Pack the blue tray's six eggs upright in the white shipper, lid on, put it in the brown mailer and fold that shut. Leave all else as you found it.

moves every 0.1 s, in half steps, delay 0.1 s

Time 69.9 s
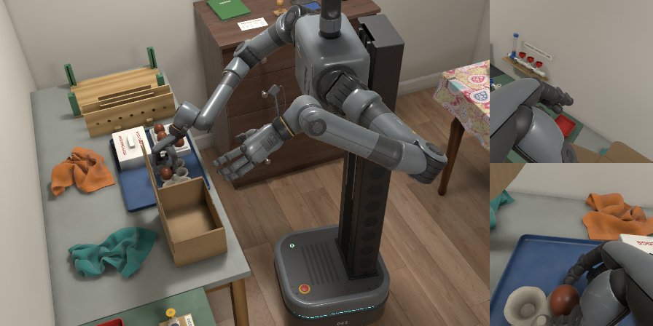C543 R407846625507588454400507498023t517518624i526572625m506543575r487540567e485788718 L474737524425557533541501591096t517513622i529394623m506393625r482393621e598753524

Rt500504499i499495499
Rt500507499i499490498m500500497r500500497
R500492500
R500478500t501508499i499491498m500500497r500500497e494488510
R500458503t502509499m500500497r500500497e490480515
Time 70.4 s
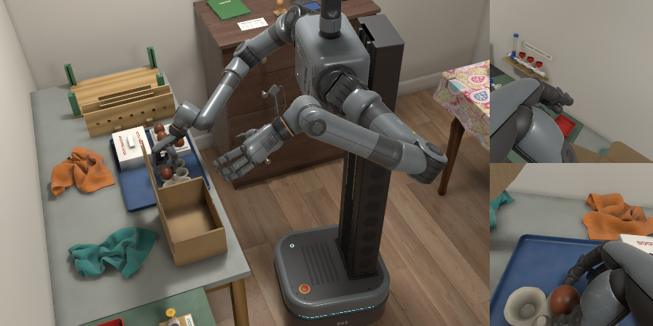C543 R407846625507588454400507498021t516519624i526570625m506544572r487540564e485788718 L474737524425557533541501591096t517513622i529394623m506393625r482393621e598753524

R501438506m500500497r500500497e492476519
R500434521500504500500t502510498i499490498m500500497r500500497e497476529
R502448551500512500500t502511498m500500497r500500497e511478546
R503468578500516500500i499489497m500500497e526480556
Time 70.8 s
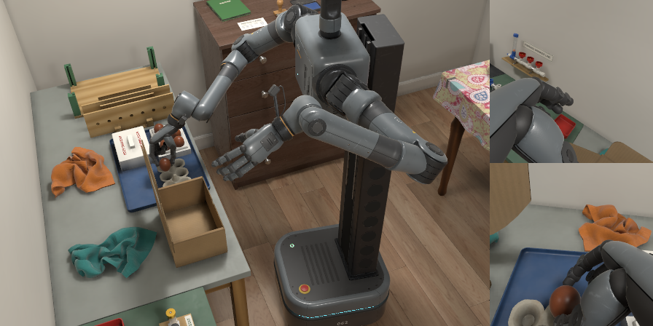C543 R407834627506589454400507499021t516519624i526570625m506544569r487540561e483783723 L474737524425557533541501591096t517513622i529394623m506393625r482393621e598753524

R503484593500518500500m500500497r500501497e538482561
R502494601500520500500m500500497e542484559
R502496601500522500500e543482557
R502496601500522500500m500501498r500501499e544478553
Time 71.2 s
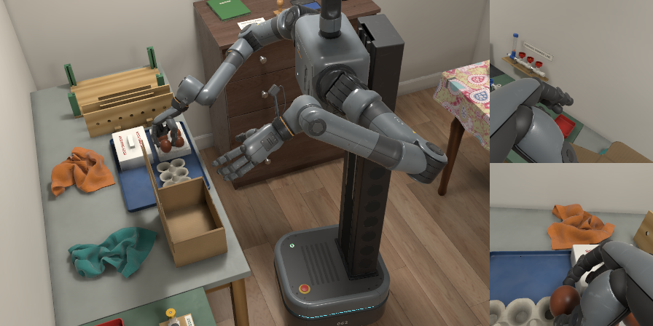C543 R407830647500588453401507513021t516519623i526569625m506544565r487541558e491779735 L474737524425557534541501591096t517513622i529394623m506393625r482393621e599753524

R503496599500522500500e543474549
R503498599500520500500
R502498601500520500500
R502498598500520500500
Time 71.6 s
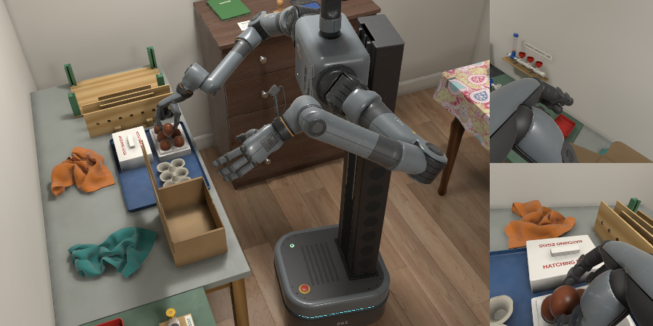C543 R407829669492588454405506530021t516519623i526569625m506545563r487542557e500774747 L474737524425557534541501591096t517513622i529394623m506393625r482393621e598753524

R502498591500520500500
R502504569500518500500
R501516540500512500500
R502518517500508500500e504502501
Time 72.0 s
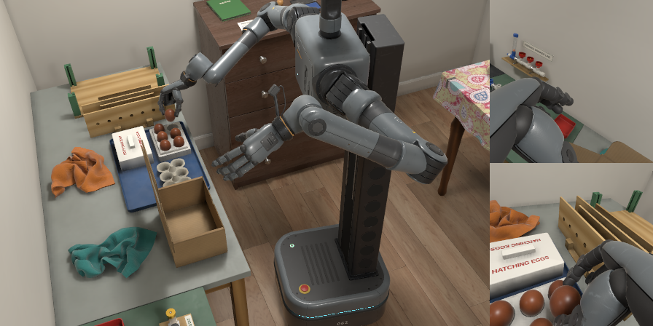C543 R408829689485588455410507544021t516519623i526569625m506545563r487542557e509769753 L474737524425557534541501591096t517513622i529394623m506393625r482393621e598753524

hold
R499500502
hold
hold
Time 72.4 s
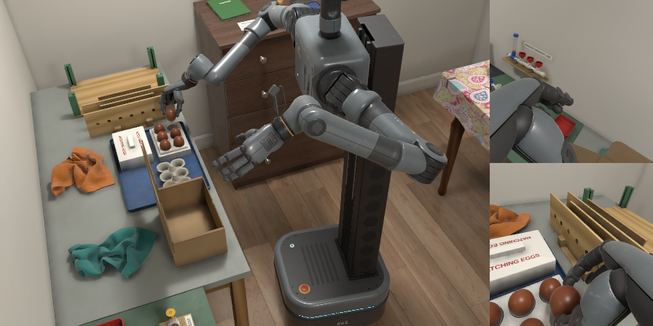C543 R408831691483588456412507547021t516519623i526569625m506545563r487542557e509769753 L474737524425557533541501591096t517513622i529394623m506393625r482393621e598753524

R500512500
R500524500
R500534500
R499540502
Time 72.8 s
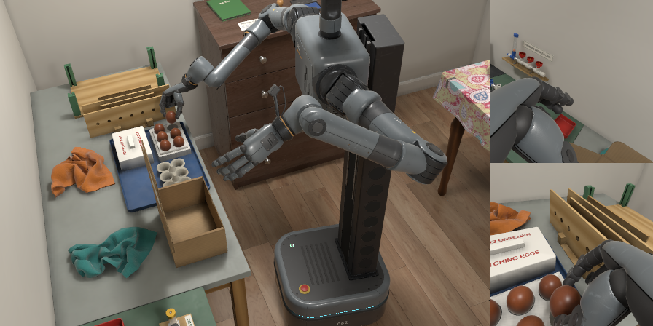C543 R408835691483588456412507547021t516519623i526569625m506545563r487542557e509771753 L474737524425557533541501591096t517513622i529394623m506393625r482393621e598753524

R499536502t503512499r500501500
R500530500
R500526500
R501522498
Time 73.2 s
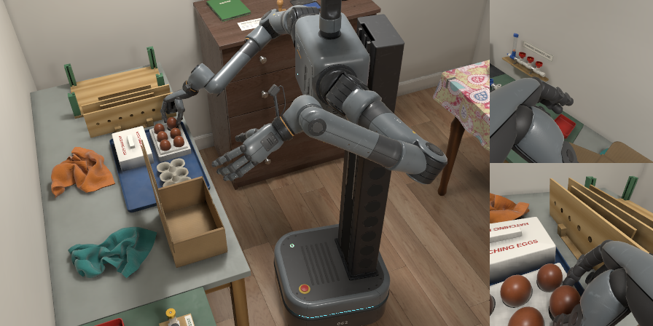C543 R407842691483588456412507547021t516519624i526569625m506545563r486543557e510776750 L474737524425557533541501591096t517513622i529394623m506393625r482393621e598753524

R502512501
hold
hold
Rt501508498i499491498
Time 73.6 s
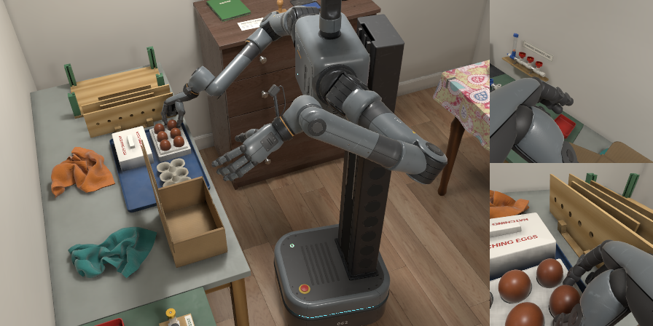C543 R407845691483588456412507547021t517519624i526570625m506545563r486543557e510777749 L474737524425557533541501591096t517513622i529394623m506393625r482393621e598753524

Rt501503500i500497500
Rt500499500i500501500
Rt500499500i500501500
Rt500498500i500501500
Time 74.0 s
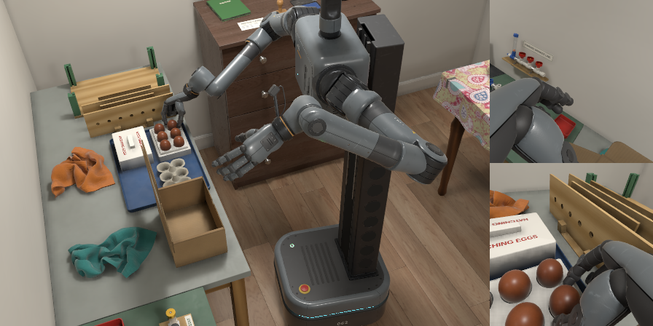C543 R407845691483588456412507547023t517518624i526572625m506545563r486543557e510777749 L474737524425557533541501591096t517513622i529394623m506393625r482393621e598753524

R500500500t500497500i500502500
Rt500495500i500506500m500500502r500499501
Rt500494500i501509500m500500506r500499505
Ri501507500r500497507
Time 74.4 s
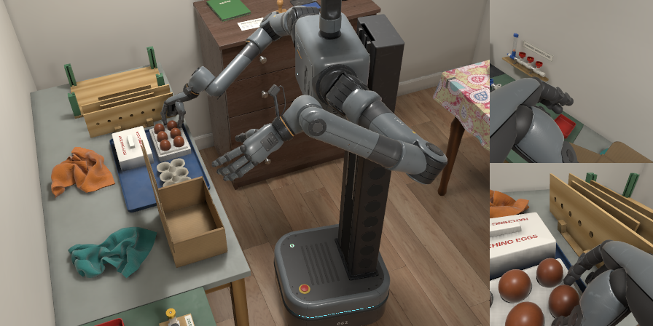C543 R408845691483588456412507547029t517514624i526576625m506545564r487542557e510777749 L474737524425557533541501591096t517513622i529394623m506393625r482393621e598753524

Rm500500506r500498507
Rm500500505r500499505
Rm500499505r500500503
R500498500
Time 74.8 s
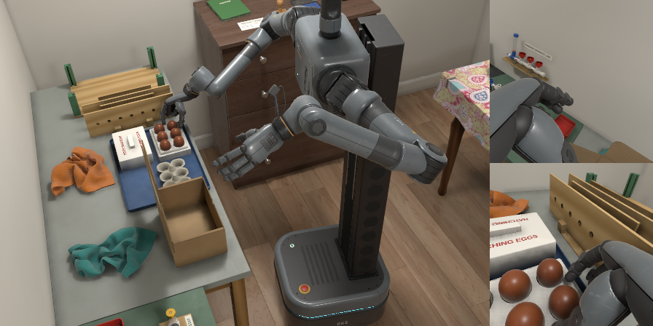C543 R408845691483588456412507547035t516511624i527581625m506544572r487540565e510777749 L474737524425557533541501591096t517513622i529394623m506393625r482393621e598753524

R500484500t500501500r500500501
R498466499m500500501
R495442496503496500500e487462515
R488428490504492501500e479452516
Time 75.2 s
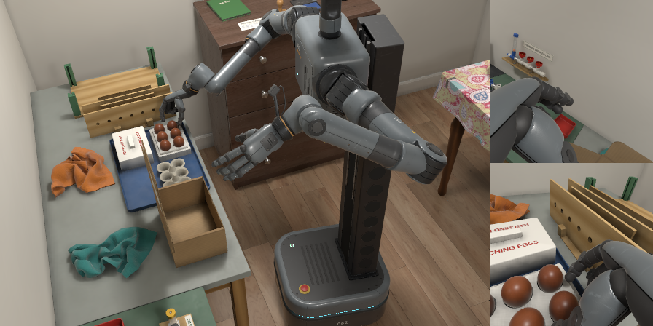C543 R407840691484588456412507547034t517511624i527581625m506543575r487540566e510776750 L474737524425557533541501591096t517513622i529394623m506393625r482393621e598753524

R471448478509482502500
R454478467512472502500
R446494462514468502500
R445498459516468503500
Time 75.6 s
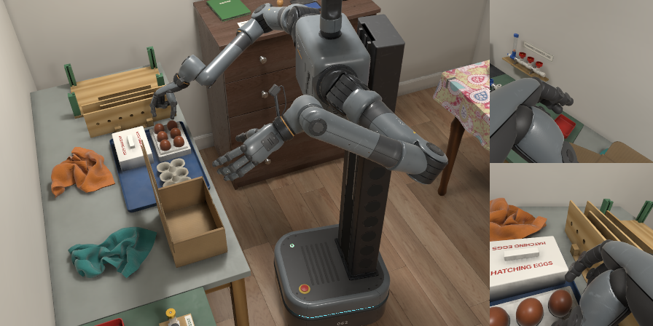C543 R400830686489591460405502532034t517512624i527581625m506544575r487540566e502769750 L474737524425557533541501591096t517513622i529394623m506393625r482393621e598753524

R447498461515468504500
R450498460515468504500
R451498462515468504500
R448498462513468503500
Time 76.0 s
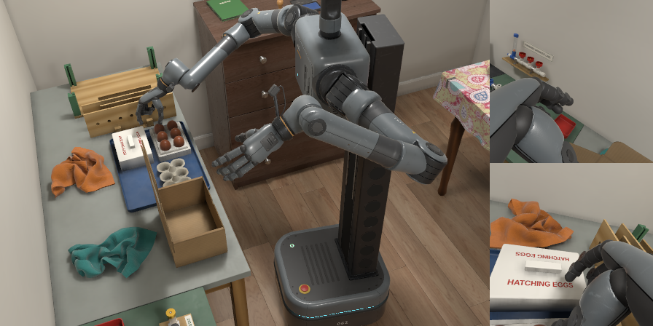C543 R389830677495595469400497507034t517512624i527581625m506544575r487540566e490769742 L474737524425557533541501591096t517513622i529394623m506393625r482393621e598753524

R448498462514468502500
R450498460516468503500
R453498463515470504500
R457498467513474503500
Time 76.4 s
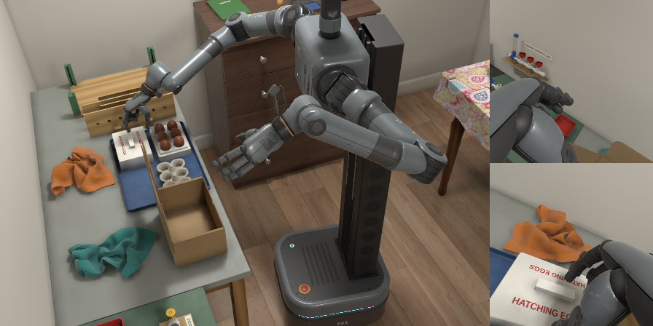C543 R377830669500598479402496482034t517512624i527581625m506544575r487540566e478766731 L474737524425557533541501591096t517513622i529394623m506393625r482393621e598753524

R467498475510480503500
R479498485506486502500e478488471
R491500495
R497498500
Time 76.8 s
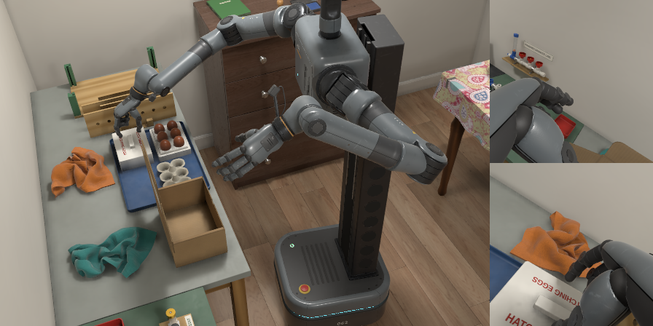C543 R371830664501599485405496468034t517512624i527581625m506544575r487540566e471764722 L474737524425557533541501591096t517513622i529394623m506393625r482393621e598753524

hold
hold
hold
Rt500497500i500504500m500500504
R500500500t500490501i501512501m500505522
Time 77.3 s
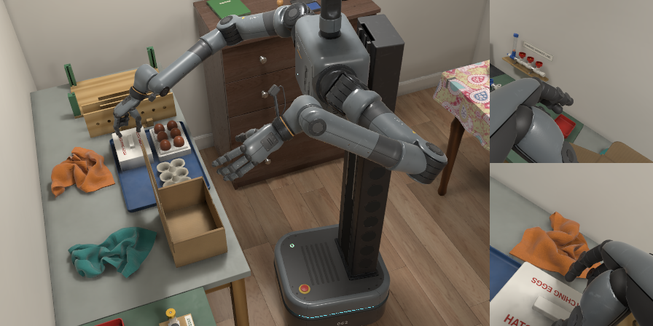C543 R371830664501599485405496469034t517512624i527581625m506544575r487540566e470763722 L474737524425557533541501591096t517513622i529394623m506393625r482393621e598753524

Rt500482500i502519500m500528543
Rt500479498i502518499m500553544
Ri501512498m500556527
Ri501506498m500538508
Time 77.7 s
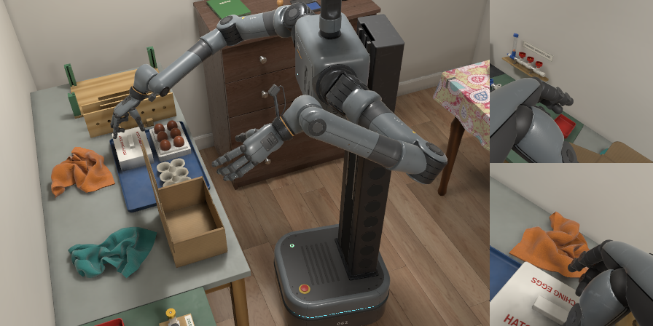C543 R371830664501599485405496469081t516492623i529602625m506579623r487540566e470763722 L474737524425557533541501591096t517513622i529394623m506393625r482393621e598753524

Rm500518500
Rm500507499
hold
hold
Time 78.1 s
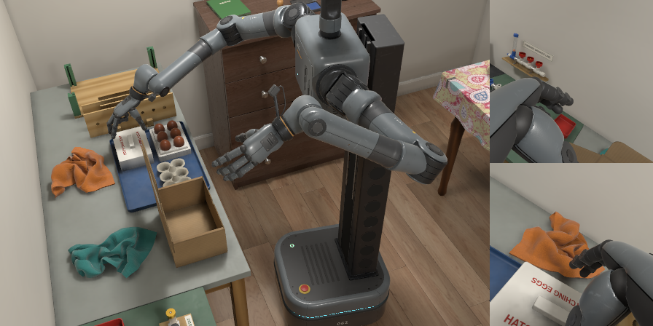C543 R371830664501599485405496469096t516488622i529606623m506607625r487540566e470763722 L474737524425557533541501591096t517513622i529394623m506393625r482393621e598753524

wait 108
R500512500t500509501i499493501m500496500
R501524498t500514501i499487501m500491500
R501534498t500516501i499485501m500488500
R501536498t500513500i499488500m500488500
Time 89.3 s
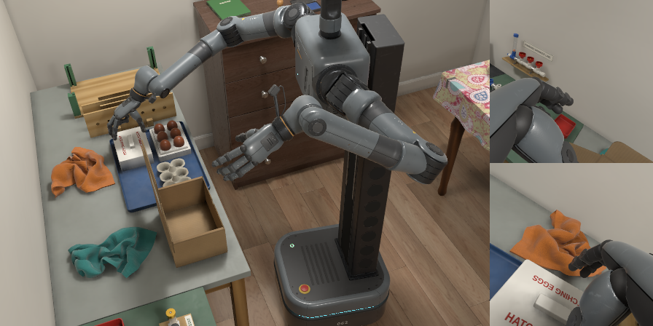C543 R371833664501599485405496469089t516495623i528599625m506603624r487540566e470765721 L474737524425557533541501591096t517513622i529394623m506393625r482393621e598753524

R503534500t500514500i499488500m500488500
R501528498t500514500i499488500m500488500
R500516500t500514500i499488500m500488500
Rt500511500i499488500m500488500
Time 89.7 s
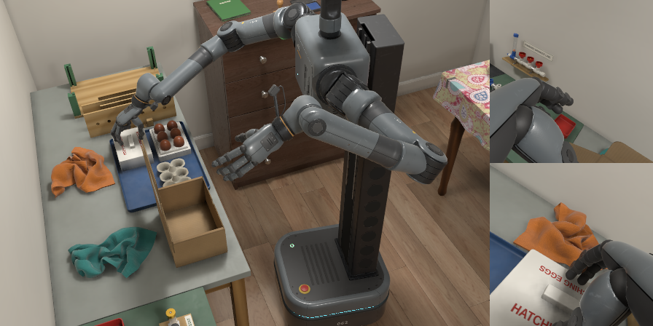C543 R371840664501599485405496469056t516512623i527583625m506588624r487540566e471768718 L474737524425557533541501591096t517513622i529394623m506393625r482393621e598753524

Ri500495500m500488500
Rt500501500i499495500m500490500
Rt500501500m500495500
Rt500499500i500498500m500500499
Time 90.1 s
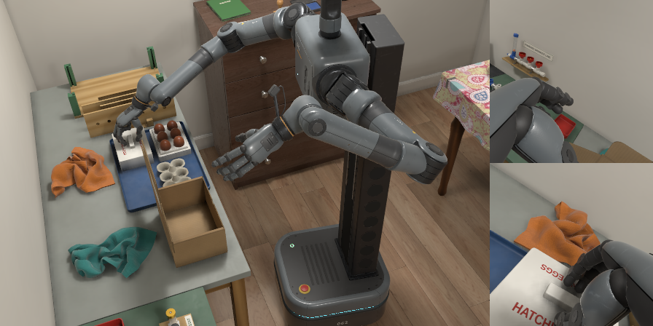C543 R371841663501599485405496469034t517522623i526573625m506573625r487540566e471768718 L474737524425557533541501591096t517513622i529394623m506393625r482393621e598753524

Ri500498500m500499500
Rt500504500i499495500m500496500
Rm500496501
Ri499494500m500495500
Rt500504500i499494500m500495500
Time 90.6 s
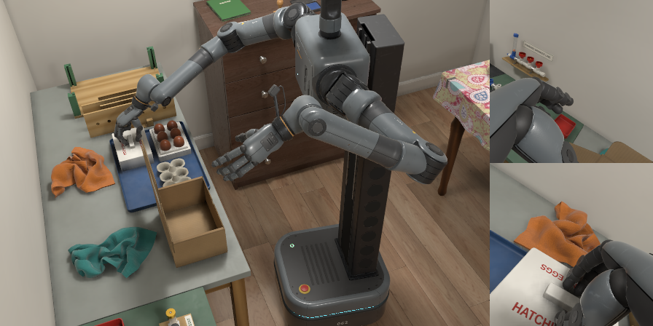C543 R371841663501599485405496469027t517524623i525567625m506569624r487540566e471768718 L474737524425557533541501591096t517513622i529394623m506393625r482393621e598753524

Rt500504500i499494500m500495500
Rt500504500i499494500m500495500
Rt500504500i499494500m500495500
Rt500499500i500499499m500495500
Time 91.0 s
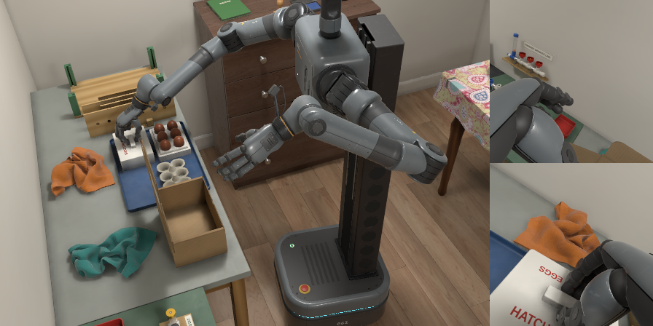C543 R371841663501599485405496469017t517528624i525561625m506563625r487540566e471768718 L474737524425557533541501591096t517513622i529394623m506393625r482393621e598753524

Rm500495500
Rt501505499i500495499m500499499
Rt502515497i499491498m500497498r500500498
Rt502522494i499488497m500494497r500500497
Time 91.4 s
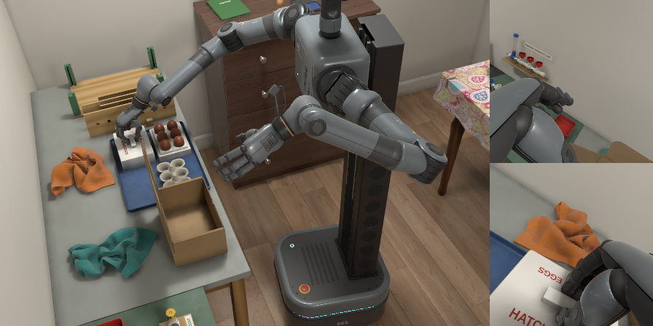C543 R371841663501599485405496469015t516527624i525559625m506559625r487540566e471768718 L474737524425557533541501591096t517513622i529394623m506393625r482393621e598753524

Rt502523492i499487495m500492496
Ri499486495m500491496r500500497
R500488500t503522493r500500497
R500470500
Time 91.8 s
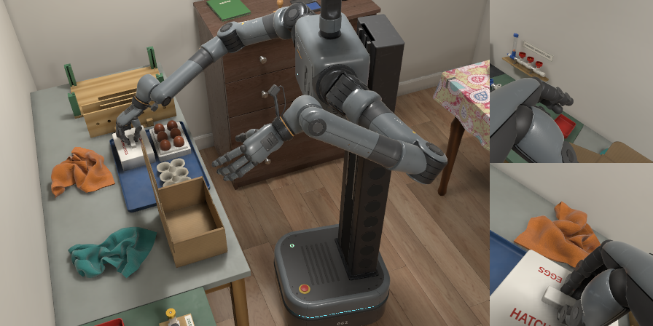C543 R371841663501599485405496469012t516530623i525558625m506560624r487540563e471768718 L474737524425557533541501591096t517513622i529394623m506393625r482393621e598753524

R500446500r500500497
R502430501
R510426503e503462534
R523432506500498500500r500501498
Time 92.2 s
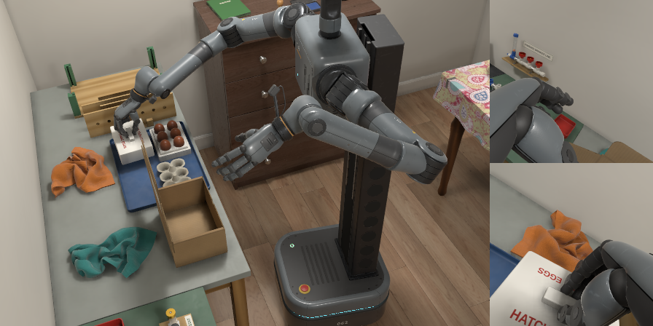C543 R371830663500599485405496469012t516530624i524558625m506560624r487540560e471764722 L474737524425557533541501591096t517513622i529394623m506393625r482393621e598753524

R547458516
R570484522
R582500527i499486495r500501499
R583502528
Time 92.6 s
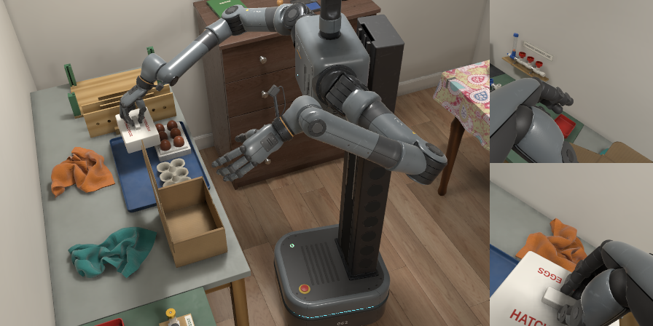C543 R381820666500599485405495468012t516530624i524558625m506560624r487541558e477759734 L474737524425557534541501591096t517513622i529394623m506393625r482393621e598753524

R583504525
R582504524
R567504520e543478539
R547504516e531480526
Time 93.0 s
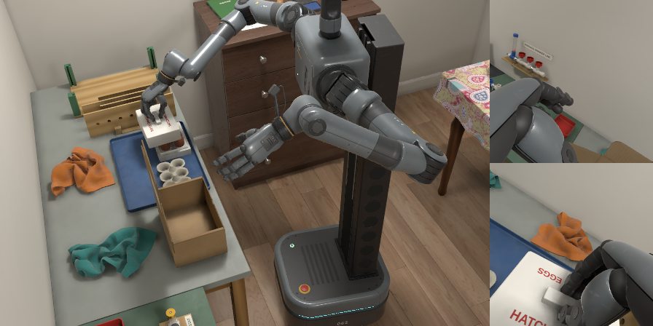C543 R399821672500599485405495468012t516530624i524558625m506560624r487542557e489756746 L474737524425557534541501591096t517513622i529394623m506393625r482393621e598753524

R525502508501498498500e514488512
Re505496504
R500502500
hold
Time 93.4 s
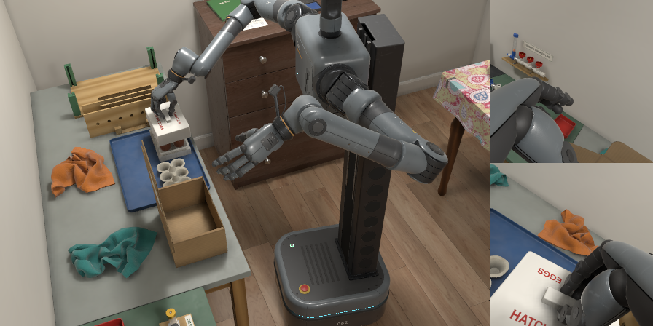C543 R406821674500599486406496467012t516530624i524558625m506560624r487542557e493753750 L474737524425557533541501591096t517513622i529394623m506393625r482393621e599753524

hold
hold
hold
R499500502
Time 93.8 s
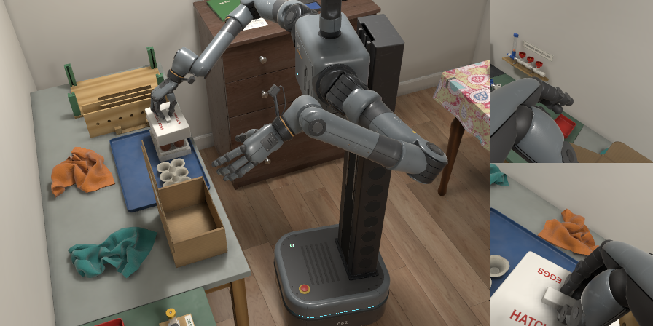C543 R406821674501599486406496467012t516530624i524558625m506560624r487542557e493753750 L474737524425557533541501591096t517513622i529394623m506393625r482393621e599753524

hold
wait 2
R500506503496502502500
R502514504493504502500
R505522507490506502500
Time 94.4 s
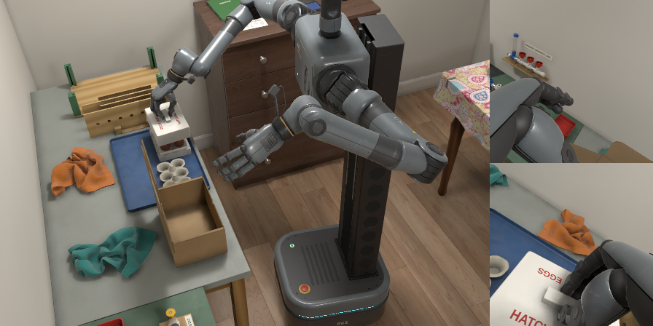C543 R406822675500599485405495468012t516530624i524558625m506560624r487542557e493754750 L474737524425557533541501591096t517513622i529394623m506393625r482393621e599753524

R505526509487508503500t504522493i499485494m500492497r500501499
R504524508490506502500
R501518506493504502500
R500516503496502502500
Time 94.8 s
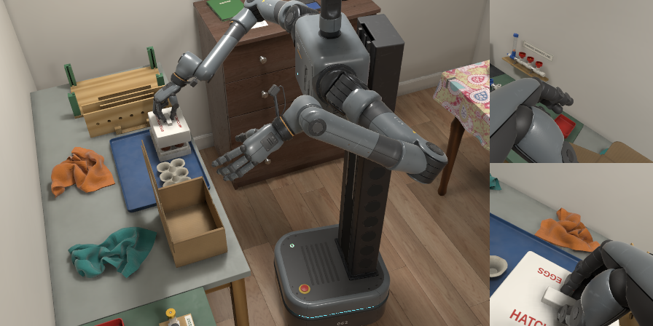C543 R406827676498597477404492473012t516530624i524558625m506559624r486543557e496757751 L474737524425557533541501591096t517513622i529394623m506393625r482393621e599753524

R500518500
R500516500
R500516500
R498510496
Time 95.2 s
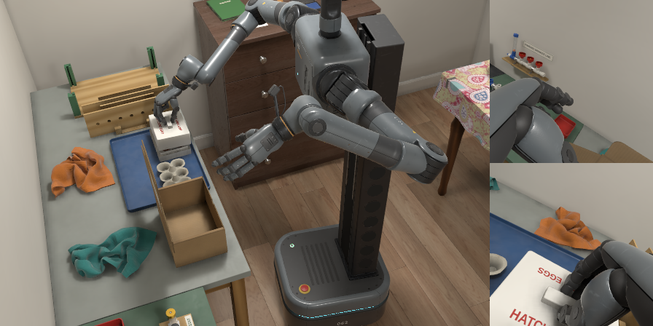C543 R406830676497597476404490474012t516530624i524558625m506559625r486543556e497760751 L474737524425557533541501591096t517513622i529394623m506393625r482393621e599753524

R496502492
R496500489
R495500488
R495502491501500498500
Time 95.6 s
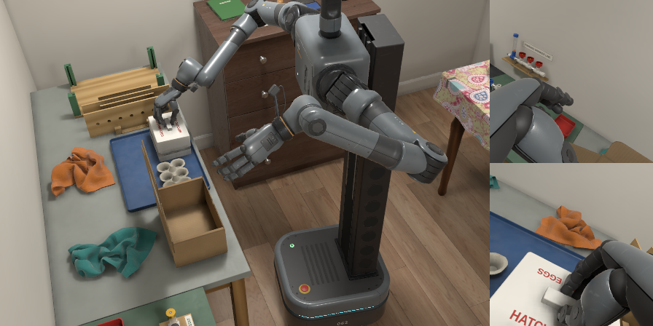C543 R406832675497597476404491474012t516530624i524558625m506559624r486543556e496762750 L474737524425557533541501591096t517513622i529394623m506393625r482393621e599753524

R497506497505500497500
R498508499505500497500
R497508497504500495500
R497510497505502494500
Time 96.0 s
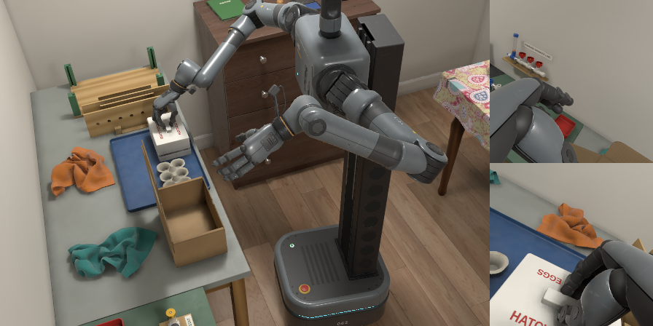C543 R405833674499598478404493474012t516530624i524558625m506559624r486543556e494762748 L474737524425557533541501591096t517513622i529394623m506393625r482393621e599753524

R498508496507502495500
hold
hold
hold
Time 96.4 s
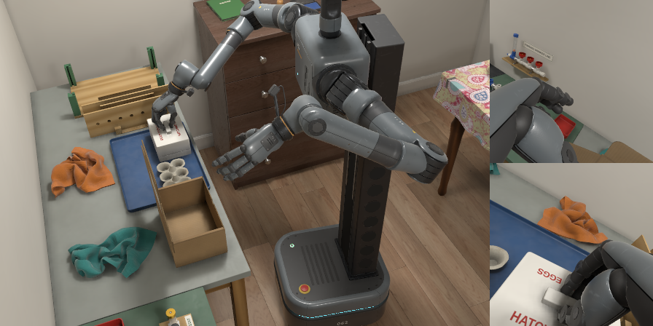C543 R405834674502598482403497474012t516530624i524558625m506559624r486543556e492763747 L474737524425557533541501591096t517513622i529394623m506393625r482393621e599753524

Lt517491502i501493497m500497500
Lt548462497i502482491m500484497r499493497
Lt560431480i503470480m500468489r498480491
Lt540411460i503471477m500468485r497474486
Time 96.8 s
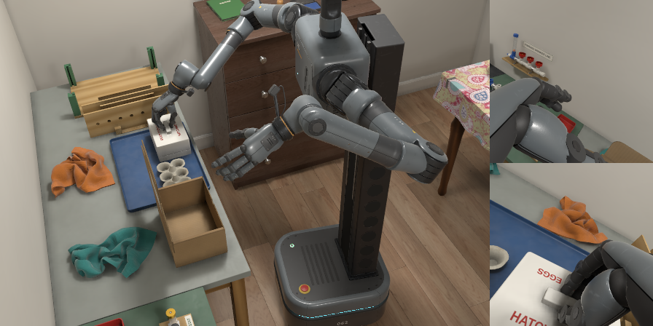C543 R405834674502598482403497474012t516530624i524558625m506559624r486543556e492763747 L474737524425557533541501591094t549494624i530383618m506383624r482389620e599753524

Lt498416454i502482484m500471481r497473482
Lt479446468i501493493m500486489r498485489
Li500496495m500491491r499490491
Lt489493497r499495494
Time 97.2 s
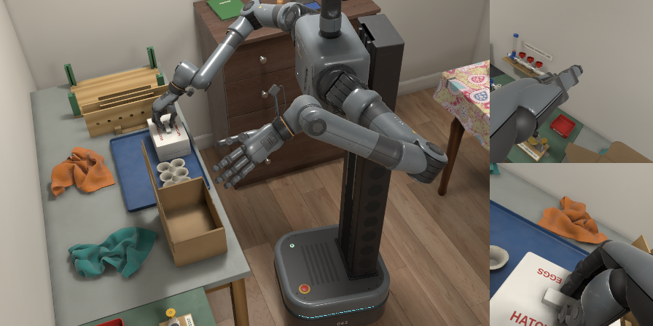C543 R405834674502598482403497474012t516530624i524558625m506559624r486543556e492763747 L474737524425557533541501591030t566401575i533359599m506350605r479360602e599753524

Lt495497499m500497497
Rt505522493i499484494m500493497 Li500499499e485526496
Le472552493
Le462558492
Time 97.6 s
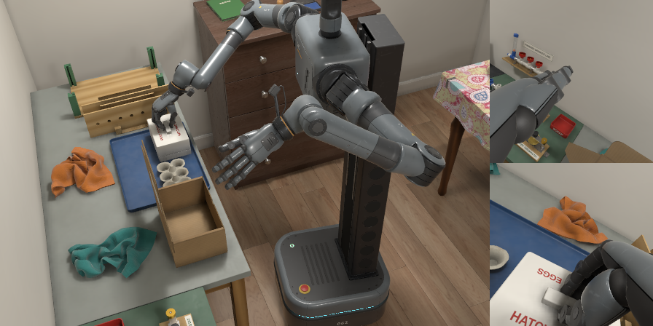C543 R405834674502598482403497474012t516530624i524558625m506559624r486543556e492763747 L474737524425557533541501591029t559397574i533357596m506347601r478356597e597755524

Re497494500 L498500499t500501500e458556494
Le456556497
Lt499500500e452554499
Le449554502
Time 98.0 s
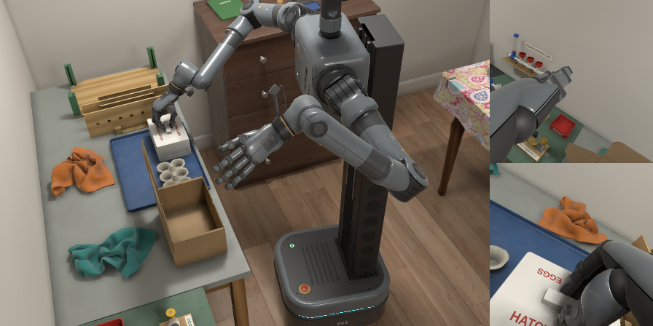C543 R405834674502598482403497474012t516529624i524557625m506559624r486543556e492762747 L474737524425557534541501591029t558397574i533357596m506347601r478356597e588768523

Le445552503
Le444548505
Rt504517495i499488495m500495498 L499500502e445542506
Rt501506499i500496499m500498500 L494504513501500498500e463522503
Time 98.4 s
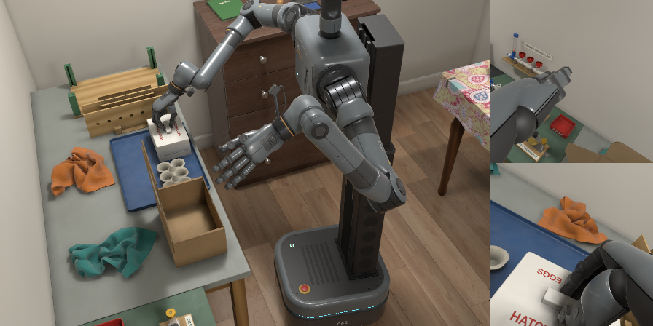C543 R405834674502598482403497474012t516529624i524557625m506559624r486543556e492762747 L474737524425557534541500591028t557397574i533357596m506347601r478356597e576780523

Rt500499500i500501500m500501500 L487512528503498497500e483500496
Rt500499500 L476522550505498494500e487486487
Rt500499500i500502500m500502500 L466528568509498492500e481476479
Rt500498500i500502500m500502500 L462532580512498489500e469468472
